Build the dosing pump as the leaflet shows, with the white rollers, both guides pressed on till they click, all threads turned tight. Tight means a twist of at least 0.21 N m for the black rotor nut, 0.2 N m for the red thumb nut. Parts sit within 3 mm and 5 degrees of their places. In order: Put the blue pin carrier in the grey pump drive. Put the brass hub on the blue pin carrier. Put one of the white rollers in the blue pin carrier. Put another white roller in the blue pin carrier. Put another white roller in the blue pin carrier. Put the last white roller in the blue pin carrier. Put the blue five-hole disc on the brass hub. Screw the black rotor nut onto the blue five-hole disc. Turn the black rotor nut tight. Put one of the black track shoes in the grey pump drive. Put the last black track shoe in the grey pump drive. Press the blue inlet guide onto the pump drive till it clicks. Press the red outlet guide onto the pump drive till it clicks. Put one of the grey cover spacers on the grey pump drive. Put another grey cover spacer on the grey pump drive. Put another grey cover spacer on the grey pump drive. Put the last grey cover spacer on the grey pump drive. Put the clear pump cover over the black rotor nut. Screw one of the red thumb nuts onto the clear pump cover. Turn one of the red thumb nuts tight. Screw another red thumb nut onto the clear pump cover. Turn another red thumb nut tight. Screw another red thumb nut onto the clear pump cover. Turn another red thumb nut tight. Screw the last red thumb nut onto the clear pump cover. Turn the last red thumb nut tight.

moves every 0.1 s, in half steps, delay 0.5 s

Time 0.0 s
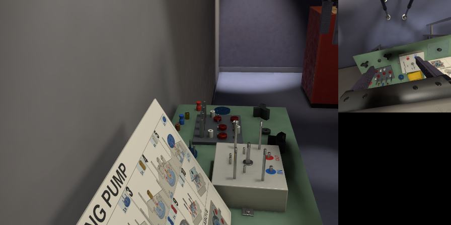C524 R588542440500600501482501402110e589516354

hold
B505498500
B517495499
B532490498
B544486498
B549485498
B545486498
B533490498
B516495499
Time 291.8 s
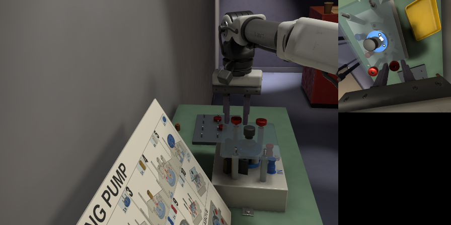C524 R536592439500600499402500517033e566532353

hold
hold
hold
hold
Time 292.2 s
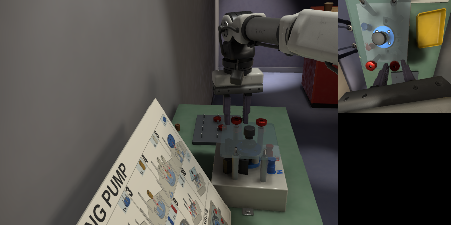C524 R536592439500600500400500497033e567528354

hold
hold
R500500500500546500500e490526494
R500500500500594500500
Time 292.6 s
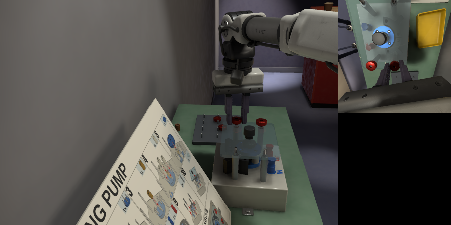C524 R536592438500600500400500497024e567528353

R500500500502612499500
R500500500502612499500
R500500500500612500500
R500500500500614500500e487540499
R500500500502614499500
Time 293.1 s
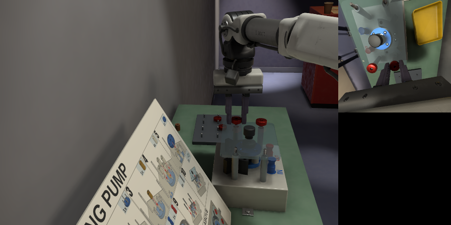C524 R536592438500600499402500520024e567530353

R498500501499612498500
R498500501500612500500e488536503
R498498501502614499500
R498498501502614499500e501498502
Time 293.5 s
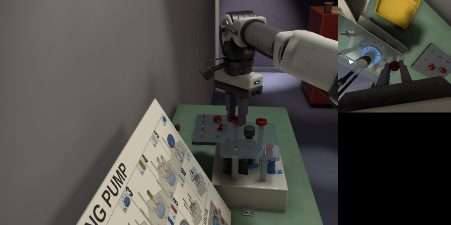C524 R536592438500600499449500586024e564538352

R498498501500612500500
R498498501500612500500e498506501
R498498501500614500500e502494499
R498498501499614498500
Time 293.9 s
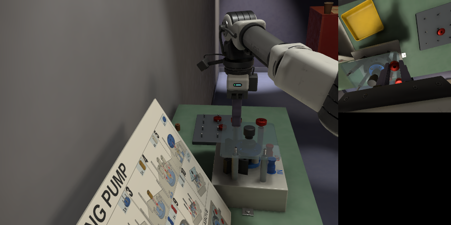C524 R536592438500600499530501596024e561546352

R498498501499612498500e498504501
R498498501501612498500e502492499
R498498501501614498500
R498498501500614500500e498506501
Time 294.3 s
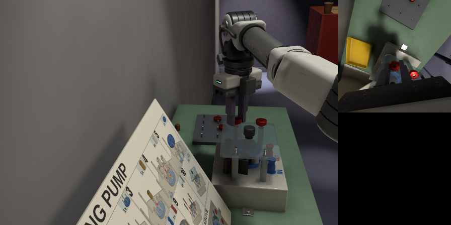C524 R536592438500600499591500542024e561548352

R500498500500612500500e502488501
R500498500499612498500
R500498500499614498500e501492502
R500498500499614498500e502490499
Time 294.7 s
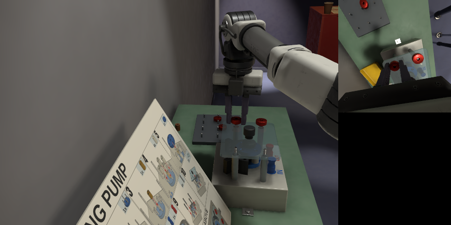C524 R536592438500600500596500471024e561547352

R500498500500612500500
R500498500500612500500e500500500
R500498500500614500500e502492499
R500498500499614498500
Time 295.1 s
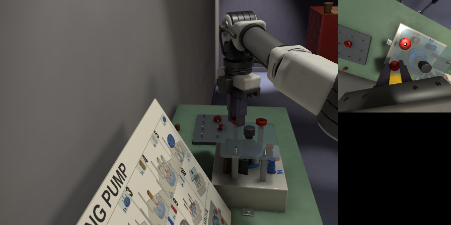C524 R536592438500600500533500405024e561548352

R500498500499606498510
R500498500500566500509
R500498500500524500500
hold
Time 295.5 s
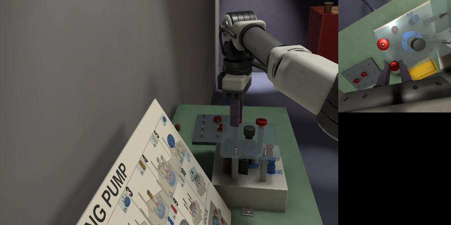C524 R536592438500600500452500412024e561548352

hold
hold
hold
hold
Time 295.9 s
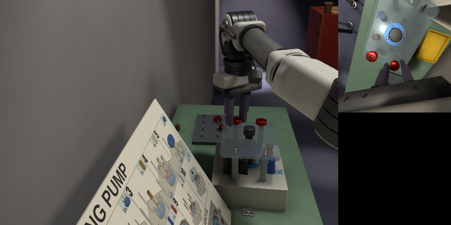C524 R536592438500600499410499456034e561550352

R500500500500454500500
R500500500500408500500
R500500500500388500500
R500500500500388500500e512462497
R500500500500388500500
R500500500501386502500
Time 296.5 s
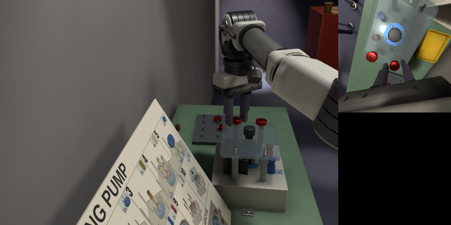C524 R536592439500600499412500453033e560550353

R500500500501386502500
R500500500500388500500
R500500500500388500500
R500500500500388500500e505486503
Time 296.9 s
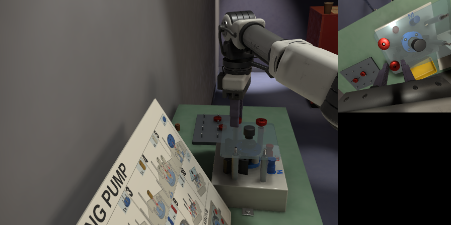C524 R536592439500600500474500404033e562544352

R500500500500386500500e502494501
R500500500500386500500e500502500
R500498500500388500500e500500500
R500500500501388502500e502494501
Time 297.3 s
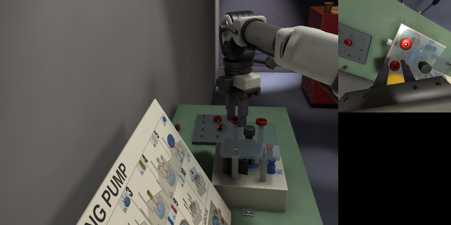C524 R536592439500600500554500416033e565536352

R500500500499386502500e499502498
R501500498498386501500
R500500500500388500500e499504498
R500500500500388500500e501500498
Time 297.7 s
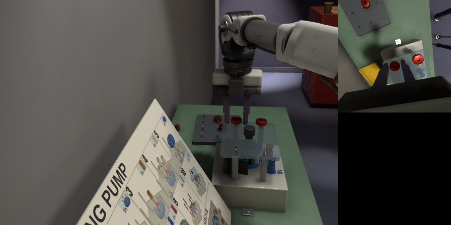C524 R536592439500600500599499484033e565534353

R500500500500386500500e500502500
R500500500498386501500e500498500
R500500500499388502500e498506499
R500500500499388502500e499502498
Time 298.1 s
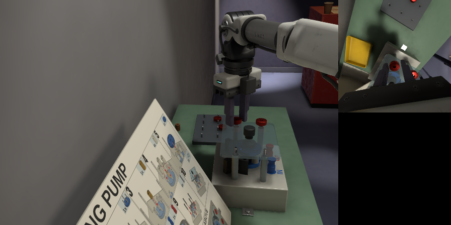C524 R536592438500600499578500562033e566533353

R500500500500386500500e502496499
R500500500500386500500e500502500
R500500500500388500500
R500500500500388500500e505482505
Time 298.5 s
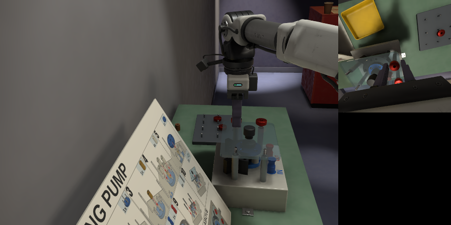C524 R536592439500600500506500600033e566533353

R500500500498386501500e500496500
R500500500498394501500
R500500500500434500500
R500498500500476500500
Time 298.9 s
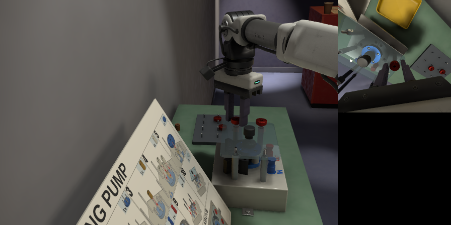C524 R536592439500600500430500572033e566533353

R500500500500496500500
R500502500500500500467
hold
R500500500
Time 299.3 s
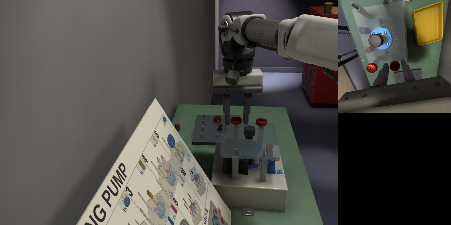C524 R536592438500600500400500502033e566531353

hold
hold
hold
R500498500500546500500e491524496
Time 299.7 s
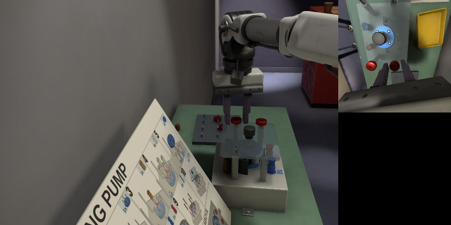C524 R536592438500600500400500497032e567529353

R500498500500592500500
R500498500500612500500
R500498500502614499500
R500498500502614499500e487542499
R500498500500612500500
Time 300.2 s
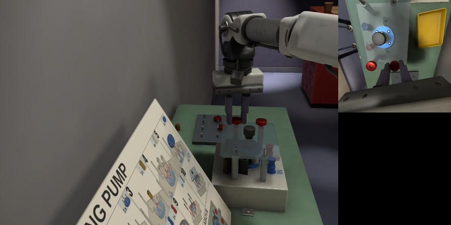C524 R536592438500600500400500501024e567529353

R500498500500612500500
R500498500499614498500
R500498500499614498500e488536503
R500498500499612498500e494516502
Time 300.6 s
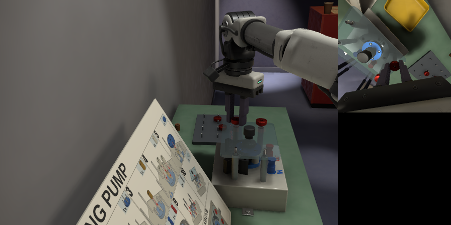C524 R536592438500600500433500574024e564537352

R500498500502612499500e501498502
R500498500502614499500
R500498500499614498500e500498500
R500498500499612498500e502490499
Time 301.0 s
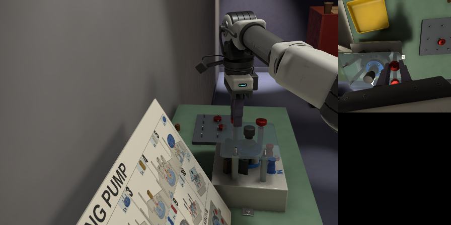C524 R536592438500600499510501600024e562545352

R500498500501612498500
R500498500501614498500e502496499
R500498500501614498500
R500498500500612500500e497508503
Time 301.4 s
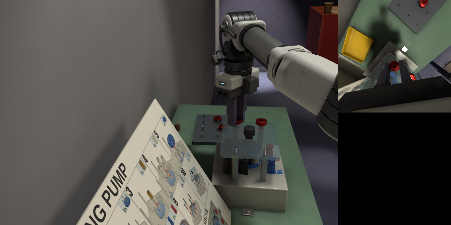C524 R536592438500600500580500560024e561548352

R500498500499614498500e501490502
R500498500499614498500
R498498501500612500500
R498498501499612498500e501492502
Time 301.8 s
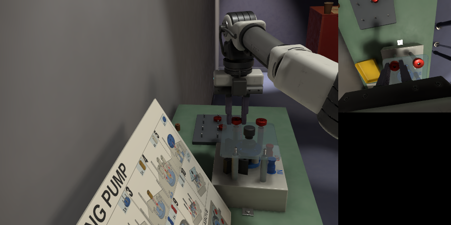C524 R536592438500600500598500481024e561547352

R498496501499614498500
R498496501500614500500e498504501
R498496501500614500500e502490499
R498496501500612500500e502488499
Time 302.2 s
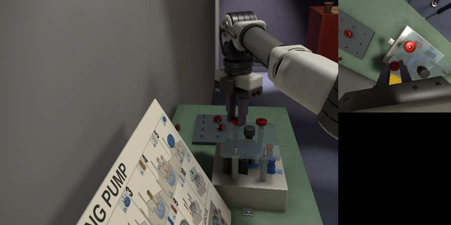C524 R536593438500600500551500414024e561547352

R498496501500612500500
R498496501500606500510
R498496501500568500509
hold
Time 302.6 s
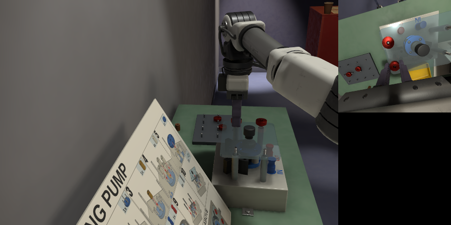C524 R536593438500600500471500404024e561549352

hold
R500498500
hold
hold
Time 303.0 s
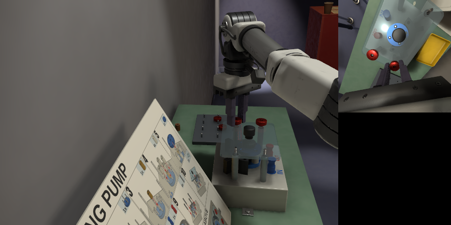C524 R536593438500600499412500452024e561550352

hold
R500500500500454500500
R500500500500408500500
R500500500500388500500
R500500500500388500500
R500500500500388500500
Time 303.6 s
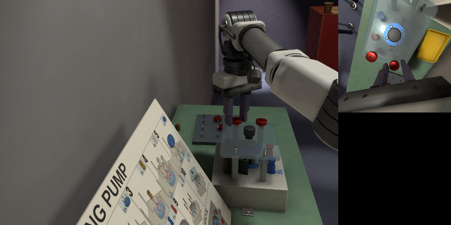C524 R536592438500600499410500456033e560551353

R502500499500386500500e514460498
R502500499500386500500
R500500500501388502500
R500500500501388502500
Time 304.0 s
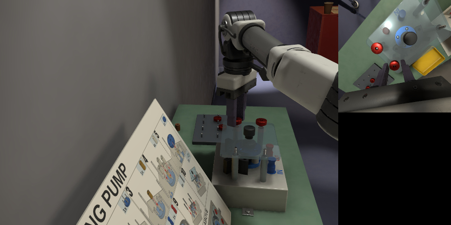C524 R536592439500600499445500416033e561547352

R500500500500386500500
R500498500500386500500e502492501
R500500500500388500500
R500500500500388500500e498506499
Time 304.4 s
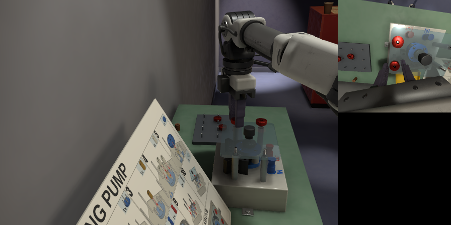C524 R536592438501600500526499403033e564539352

R500500500498386501500e498500501
R500500500500386500500e496512499
R500500500500388500500e500500500
R500500500501388502500e500502500
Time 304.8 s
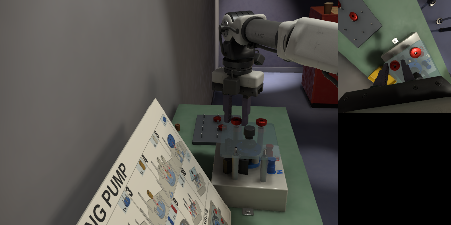C524 R536592438500600500589500454033e566533353

R500500500499386502500e500500500
R500500500498386501500e502492501
R500500500500388500500e500500500
R500500500500388500500e499502498
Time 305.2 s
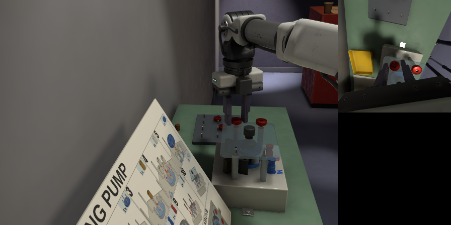C524 R536592439500600500594500535033e565533353

R500500500500386500500e498508499
R500500500498386501500e501496502
R500500500498388501500e498504501
R500500500498388501500e500498500
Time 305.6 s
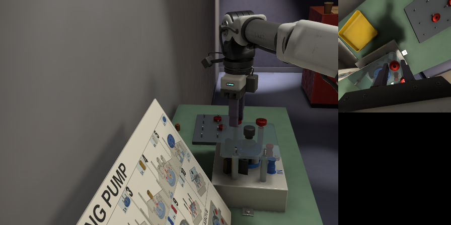C524 R536592439500600500536500593033e566533353

R500500500501386502500
R500500500501386502500
R502500499500394500500
R500500500500434500500
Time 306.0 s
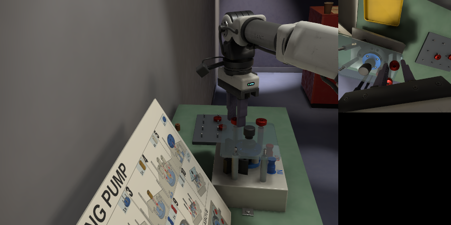C524 R536592439500600500455500589033e566533353

R500500500500476500500
hold
R500500500500500500467
hold
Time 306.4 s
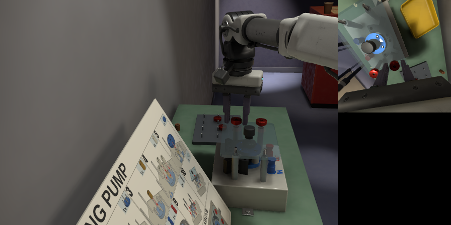C524 R536592438500600500404500527033e567529353

hold
hold
hold
hold
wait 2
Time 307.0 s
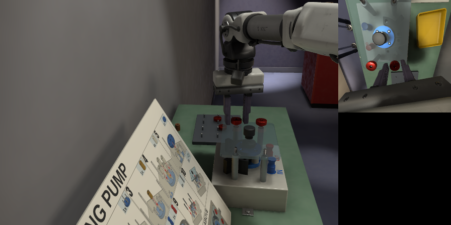C524 R536592438500600500400500497033e569525354

R500500500500546500500e491524496
R500500500500590500500
R500498500499606498500
R500498500499608498500
R500498500500608500500e484544496
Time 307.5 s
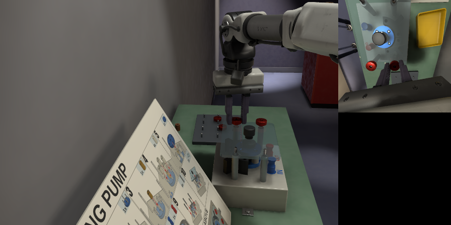C524 R536592438500600500400500497024e569525354

R500498500500608500500
R500498500499608498500
R500498500499608498500
R500498500499608498500
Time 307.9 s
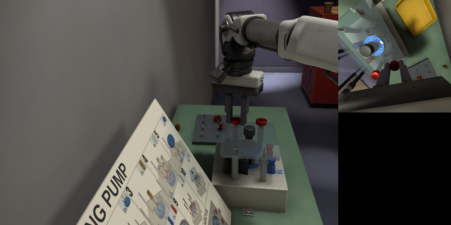C524 R536592438500600500417500556024e566531353

R500498500500610500500
R498498501500610500500e490536501
R498498501499608498500e496514499
R500498500499608498500e500496500
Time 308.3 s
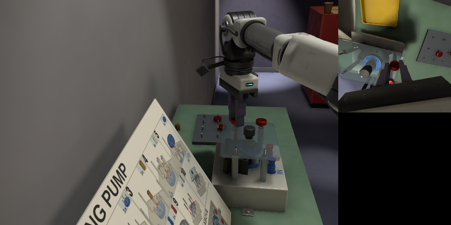C524 R536592438500600500482500598024e564540352

R500498500502608499500
R498498501502608499500e498510501
R500498500499608498500e502492499
R498498501499608498500
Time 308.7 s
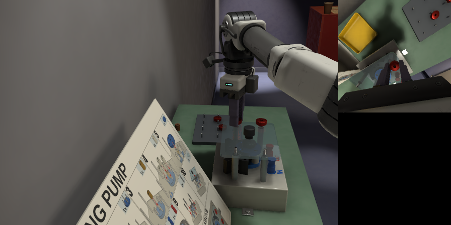C524 R536592438500600499551501586024e561547352

R500498500499608498500e498506501
R500498500499610498500e502490499
R500498500499610498500
R500498500499608498500e498504501
